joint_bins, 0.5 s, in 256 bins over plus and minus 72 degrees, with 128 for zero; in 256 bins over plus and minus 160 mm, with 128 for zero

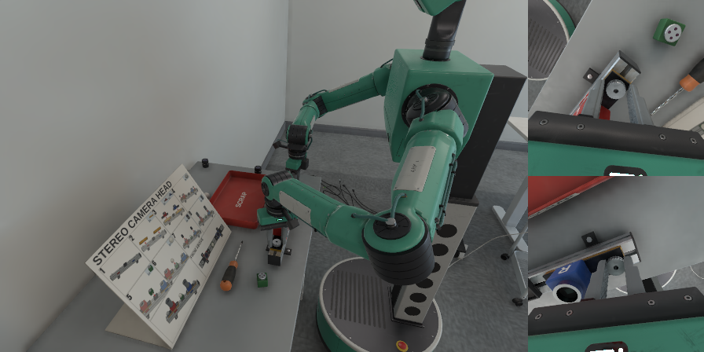R joints 61 15 -86 106 -118 94 100, 442 38 79, 0 0 -100, -19 -98 0, 23. L joints 51 72 -73 119 -110 78 165, 445 373 80, 0 0 -100, 88 47 0, 33. Torso joints 748. Base. Camera 313 1031 744, 21 -82 -54, -97 -25 -1

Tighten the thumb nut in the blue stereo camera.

122 127 134 128 124 133 166 0 128 128 128 128 128 128 125 0 128 128 128 128
